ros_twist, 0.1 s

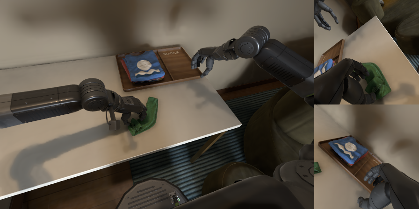R 503 -318 954, 8 9 -99, 97 21 10, 43, tips 15 18 124, 21 76 125, 4 76 125, -13 76 122, -28 79 109. L 398 -5 838, 0 3 -100, -22 97 3, 45, tips 15 -17 125, 21 -76 126, 4 -77 126, -12 -77 122, -28 -79 110. Base. Head -17 49. Camera 109 15 1326, 56 -22 -80, -30 -95 5

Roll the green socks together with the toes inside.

right_twist: {linear: {x: 0.000, y: 0.000, z: 0.000}, angular: {x: 0.00, y: 0.00, z: 0.00}}
right_gripper: {position: 0.043}
right_thumb: {thumb_x: 0.000, thumb_y: 0.000, thumb_z: 0.000}
right_index: {index_x: 0.000, index_y: 0.000, index_z: 0.000}
right_middle: {middle_x: 0.000, middle_y: 0.000, middle_z: 0.000}
right_ring: {ring_x: 0.000, ring_y: 0.000, ring_z: 0.000}
right_little: {little_x: 0.000, little_y: 0.000, little_z: 0.000}
left_twist: {linear: {x: -0.037, y: 0.063, z: -0.006}, angular: {x: -0.23, y: -0.10, z: 0.00}}
left_gripper: {position: 0.045}
left_thumb: {thumb_x: 0.000, thumb_y: 0.000, thumb_z: 0.000}
left_index: {index_x: 0.000, index_y: 0.000, index_z: 0.000}
left_middle: {middle_x: 0.000, middle_y: 0.000, middle_z: 0.000}
left_ring: {ring_x: 0.000, ring_y: 0.000, ring_z: 0.000}
left_little: {little_x: 0.000, little_y: 0.000, little_z: 0.000}
cmd_vel: {linear: {x: 0.000, y: 0.000}, angular: {z: 0.00}}
head: {pan: 0.00, tilt: 0.00}
